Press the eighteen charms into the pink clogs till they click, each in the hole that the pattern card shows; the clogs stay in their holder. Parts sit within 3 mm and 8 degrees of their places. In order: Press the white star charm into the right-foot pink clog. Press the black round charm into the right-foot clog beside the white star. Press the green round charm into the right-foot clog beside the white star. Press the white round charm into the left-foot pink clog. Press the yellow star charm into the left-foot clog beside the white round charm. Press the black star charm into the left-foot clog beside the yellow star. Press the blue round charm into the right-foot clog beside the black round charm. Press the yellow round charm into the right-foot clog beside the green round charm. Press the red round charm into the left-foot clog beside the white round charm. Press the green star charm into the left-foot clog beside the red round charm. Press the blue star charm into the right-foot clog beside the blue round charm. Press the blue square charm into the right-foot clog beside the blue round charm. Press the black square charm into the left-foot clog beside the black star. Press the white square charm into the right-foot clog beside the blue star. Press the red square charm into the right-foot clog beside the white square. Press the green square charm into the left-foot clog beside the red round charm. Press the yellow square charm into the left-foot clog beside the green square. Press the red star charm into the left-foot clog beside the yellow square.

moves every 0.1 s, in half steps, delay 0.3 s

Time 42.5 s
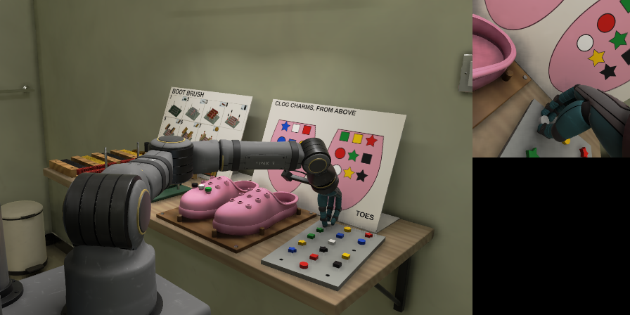C514 R560603504500600501569499572011t512526605i520549606m506550605e469556463

hold
R501502498
R498492499
R496478499
R484462498
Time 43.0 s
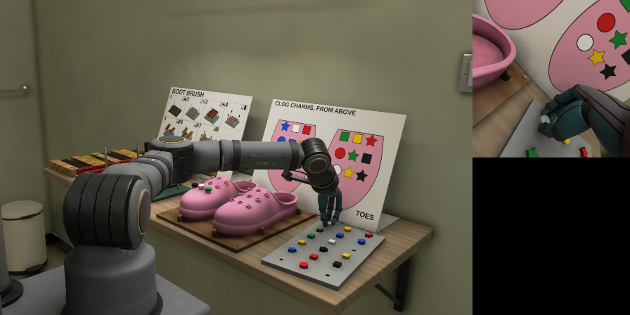C514 R560603504500600501569499572010t512526604i521549606m505550605e469556463

R465446497
R437432497e436472505
R410420495e415466503
R391412494e396470498
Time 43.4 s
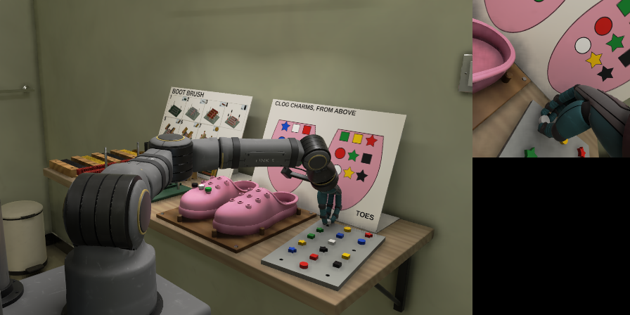C514 R559601504500600500569500572010t512526604i521549606m505550605e468554463

R381414492
R377418491
R374424492
R370430492e391482466
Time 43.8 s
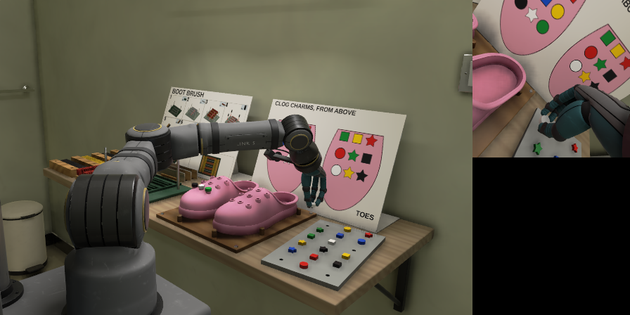C514 R547589503500600500569499572010t512526604i521549606m505550605e455549464

R366440491e391496460
R362462491e391510454
R366484491e395522449
R395516494
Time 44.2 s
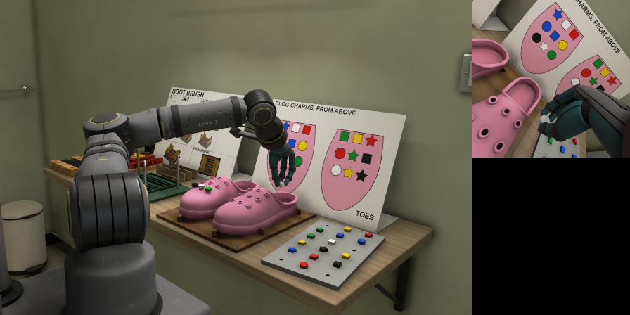C514 R526576503501600501569499572010t512526604i521549606m505550605e437545460

R431540495i498493498
R467552498
R487546499
R498530499
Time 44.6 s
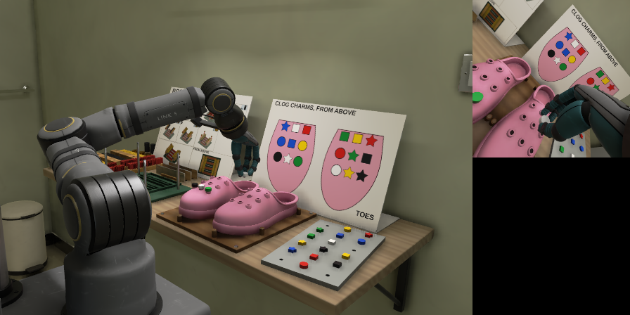C514 R505572501501600501569499572010t512526604i521549606m505550605e419547452

hold
Rt501508498
Rt501507499i498494498m501497499
hold
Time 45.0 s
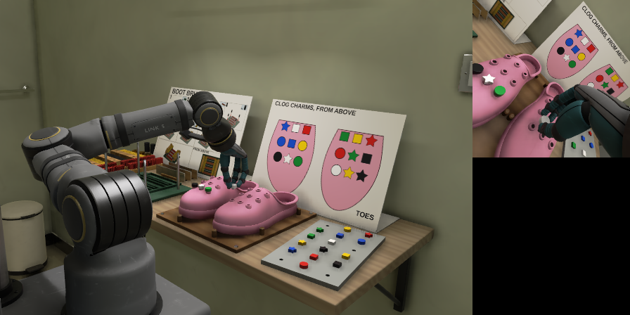C514 R500580501500600500569500572010t512526604i521549606m505550605e415551450

Ri499495498
R503506499m500498499
R503520499
R503530499e496514499
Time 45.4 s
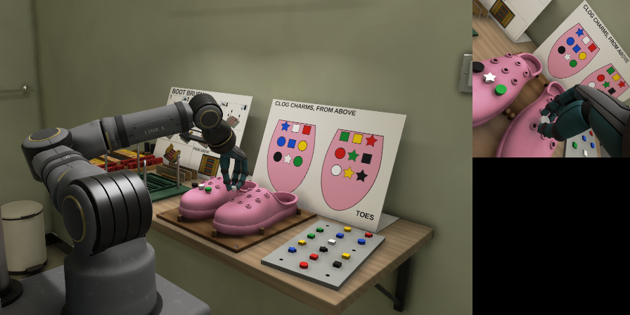C514 R500580501500600500569500572011t512525605i520548606m506550605e415551450

R503530499e496516499
R503522499e498514499
R503516499e498510499
R503510499e498506499
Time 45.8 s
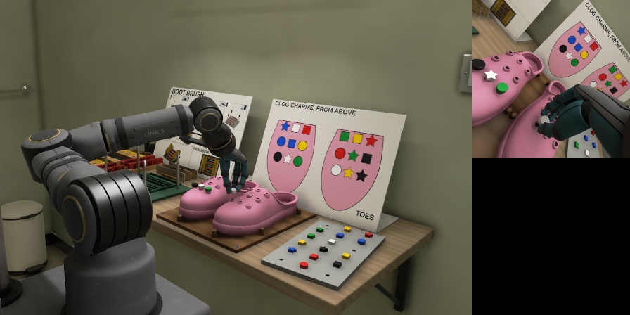C514 R500583501500600500569500572011t512525605i521548606m506550605e414552450

R503506499e498502499
Re498500499
hold
Rt502509497
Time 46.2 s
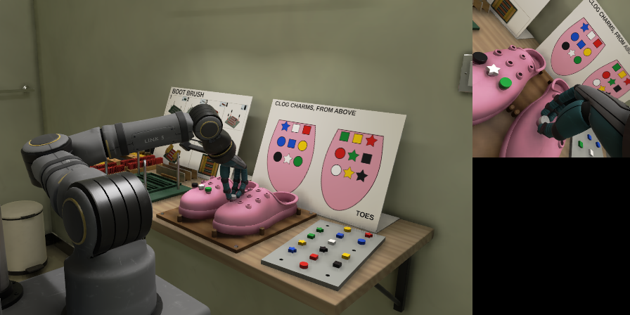C514 R500586501500600500569500572011t512525605i521548606m506550605e414554449

Rm500497499
Rt502507498
Rt500502500i499498500m500499500
Rt500499501i500501500m500501500
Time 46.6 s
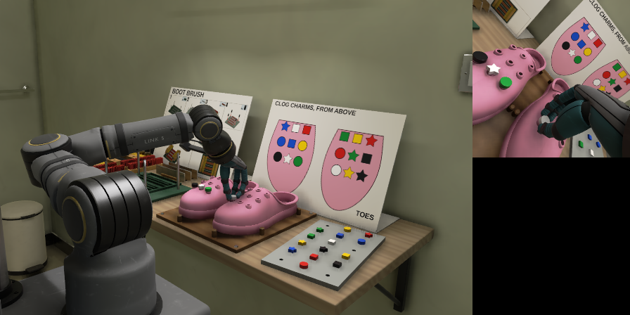C514 R500586501500600500569500572011t512526605i521548606m506550605e414554449

Rt500498500i500501500m500502500
Rt500498500i500502500m500502500
Rt500498500i500503500m500503500
Rt500496500i500506500m500504500
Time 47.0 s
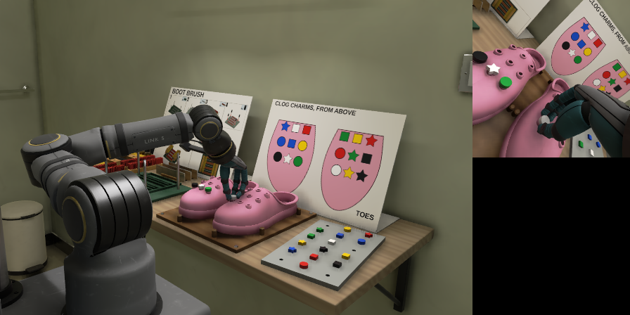C514 R500586501500600500569500572012t512525605i521549606m506550605e414554449

Rt500499500i500505499
Rt501501499
Ri499501499
R503498499
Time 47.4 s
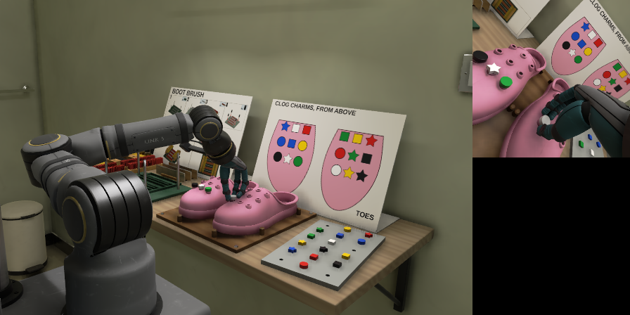C514 R500586501500600500569500572018t512522605i521552606m506553605e414554449

R503488499
R504478500501500498500
R512478509510500491500
R522486515517500483500
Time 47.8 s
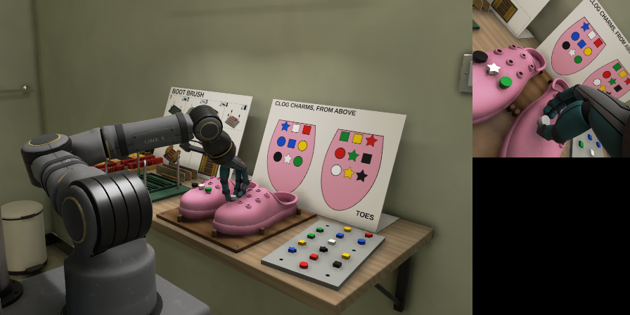C514 R500586501500600500569500572019t513523604i520555605m506555605e414554449

R520498514517500485500e496526499
R514508508e496522499
R507514503
R504516500
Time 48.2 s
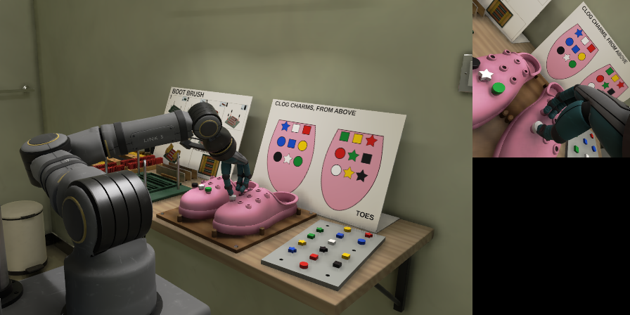C514 R502583503506600506569492572019t513523604i520555605m506555605e414554449

R504520501
R504522501
Rt499500501
hold
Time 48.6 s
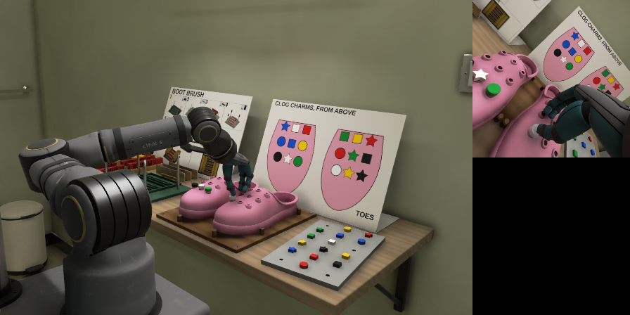C514 R503584504508599509569488572019t513524604i520555605m506555605e413556449

hold
R506510502t499495501i500503500m500503500
R506500502t499494501
R504490501501500498500
R504482500t498494501
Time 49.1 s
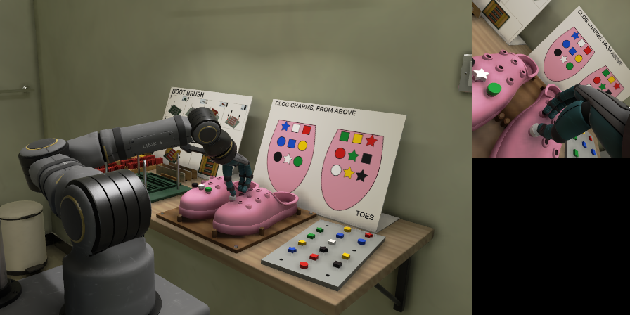C514 R503584503508599509569489572018t513525604i520555605m506555605e414556449

R507466494501498498500
R518456488500496500500t500499500
R545462468497492503500t501502499e536470525
R574476447496488505500
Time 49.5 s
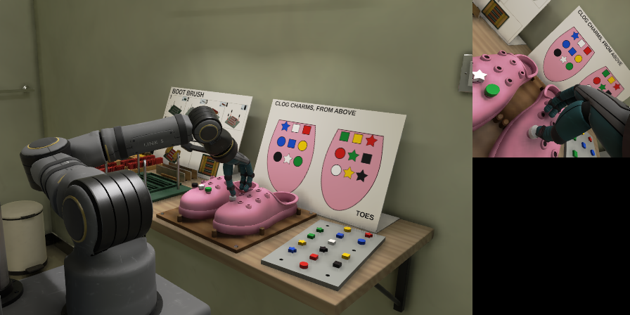C514 R503583504508599508569488572026t512520605i520558605m506558605e414555449

R598502431493486506500
R604522425493484506500t500501500
R604542425492482505500e601474544
R600554425492482505500e603488540
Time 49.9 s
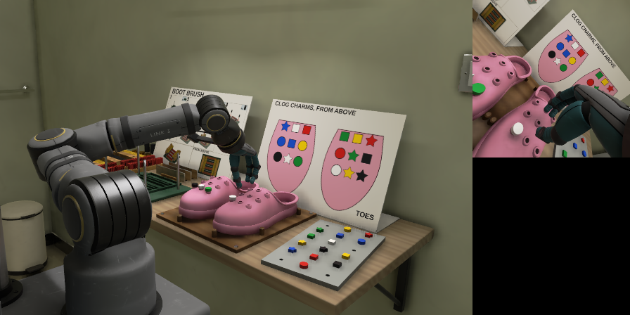C514 R509577500507599507566490574026t512520604i520558605m506558605e418551452

R597566428492484505500e608502536
R588574433493486506500
R573578445496488505500
R555576459497492503500
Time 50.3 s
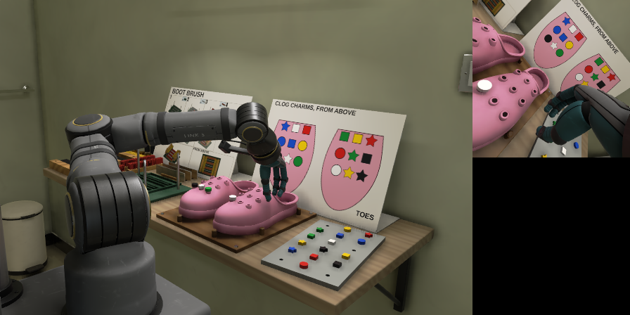C514 R525582487503600503559495581025t513521604i520558605m506558605e434545459

R534566474
R518554488498498499500
R506540496e507518503
R501528498e501518503
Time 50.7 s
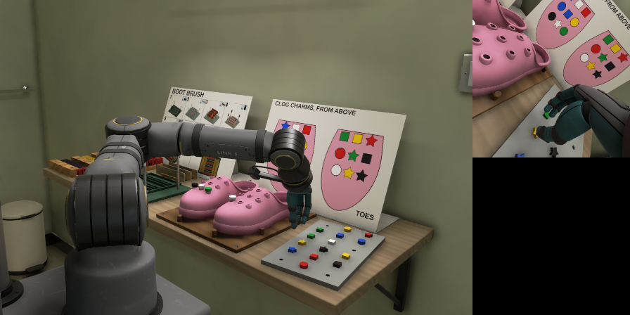C514 R538595477500600500552500585025t513521604i520558605m506558605e449546463

R501516498
hold
hold
Rm499500500
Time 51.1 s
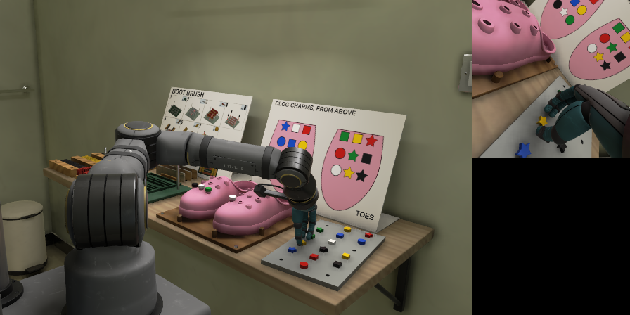C514 R540603476500600500552500586025t513521604i520558605m506558605e452549463

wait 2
Rt500504500i500496500m500495500
R502502501
hold
Rt500505500i500496500m500495500
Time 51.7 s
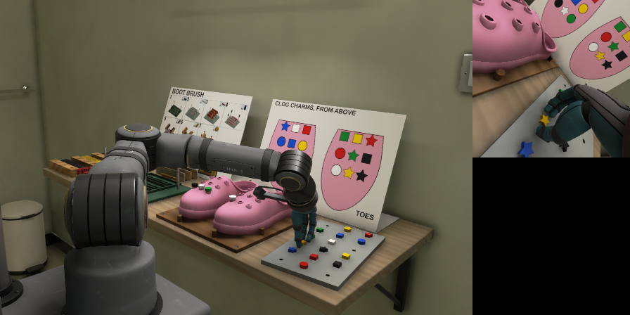C514 R540603476500600500552500586024t513521604i520558605m505558605e452550464

Ri500496500m500495500
Rt500505500i500496500m500495500
Rt500506500i500496500m500495500
Rt500506500i500496500m500495500
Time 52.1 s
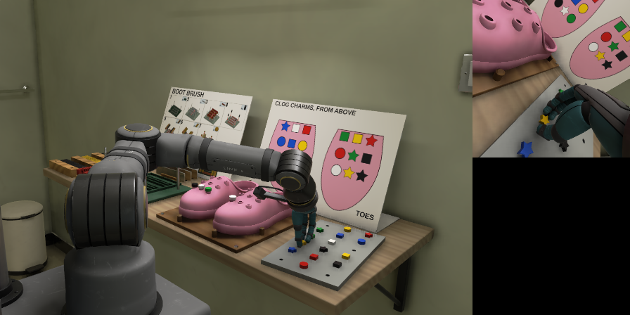C514 R540603476500600499552500586017t513524605i520553605m505552605e452550464

Rt500501499i500495500m500499500
Rt500506498i500499499m500498498
Rt501510497i499498499m500497498
Rt501513497m500496498
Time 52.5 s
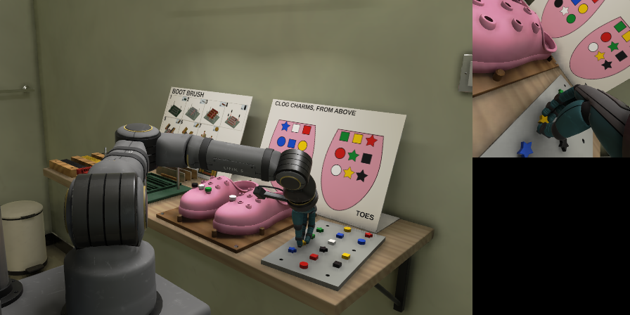C514 R540603476500600499552500586011t513525606i520550606m505548606e452550464

Rt501511497i499497499
hold
hold
hold
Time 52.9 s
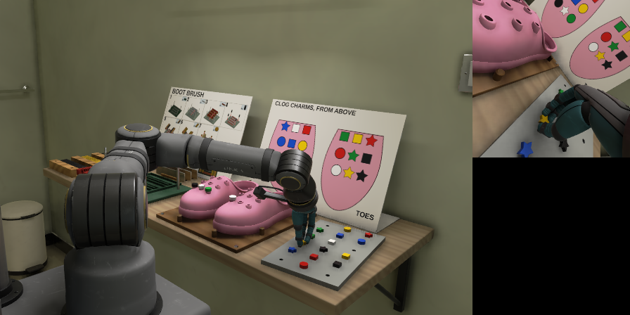C514 R540603476500600499552500586010t513526605i520550605m505548605e452550464

R500496500
R500484500
R493468506500504500500
R480452512500508500500
R458438525500518500500e440486489
R434424539500526500500e405486480
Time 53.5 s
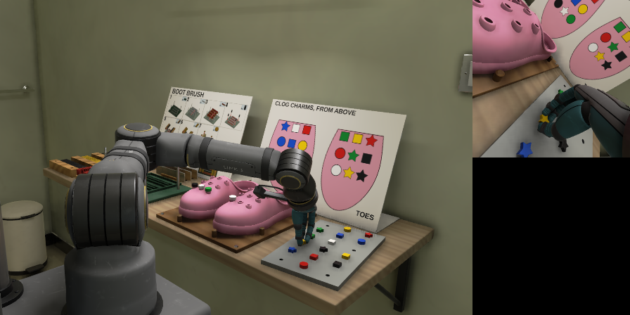C514 R540602476500600500552500586010t513527605i520550605m506548605e452550464

R414416550500534500500e387494471
R401412556500540500500e378502461
R395418560502542501500e386514456
R391424565502544501500e398524454
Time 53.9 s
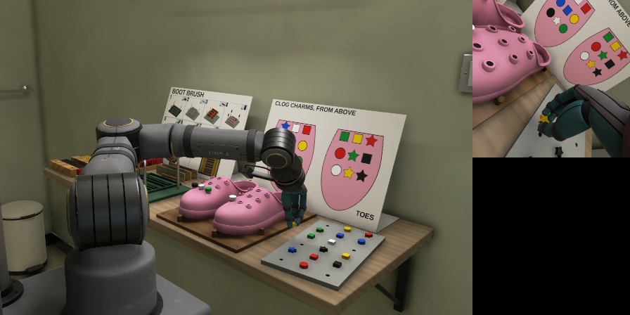C514 R533592480500600499560500580010t513527605i520550605m506548605e444547462

R399444562500542500500
R413470552500536500500
R439498534500526500500
R467520519
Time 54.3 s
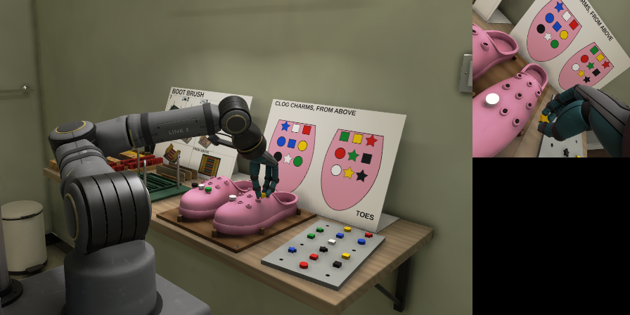C514 R515579491500600500577500563010t513527605i520550605m506548605e425548456

R488526508
R499520502499502502500
hold
R503502499
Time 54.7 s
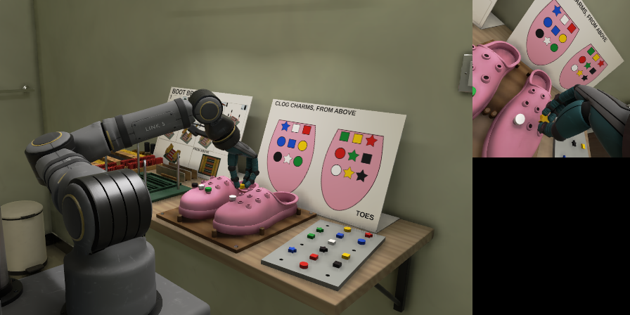C514 R505578497501600500586500552010t513527605i520550605m506548605e416553451

hold
hold
R503512499
R503526497e500516500
R503532497
